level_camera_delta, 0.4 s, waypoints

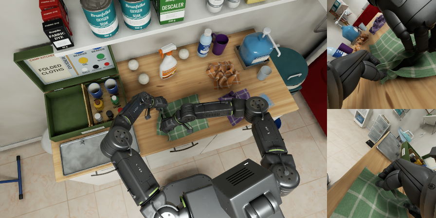R 29 1135 324, -1 100 -1, -97 -1 -25, 0, tips 13 32 105, 18 42 106, 3 45 105, -11 40 103, -23 40 92. L 0 1136 444, 1 100 1, -95 1 -32, 0, tips 13 -34 104, 18 -44 106, 3 -43 105, -11 -39 103, -23 -39 92. Base. Camera 2077, 1 93 37, 100 -1 0

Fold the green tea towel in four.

R506495501500499501500t503527487i497483492m501494497r500498499l500500500 L505495501t503474487i498516493m501506496r500500500l500500500 B500500500
